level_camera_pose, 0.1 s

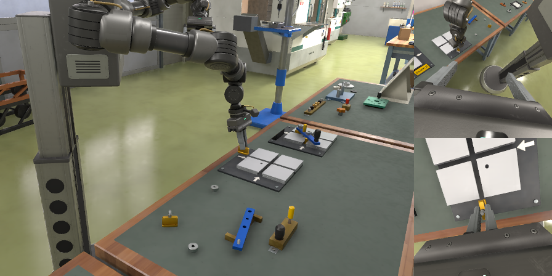R 165 552 1217, 23 96 -15, -55 0 -84, 10. L -28 200 1530, -1 63 -78, -100 -1 1, 110. Base. Camera 610, 2 40 92, 100 -4 0
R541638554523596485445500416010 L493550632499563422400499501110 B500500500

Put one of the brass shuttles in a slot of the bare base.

R541639554523596485445500416000
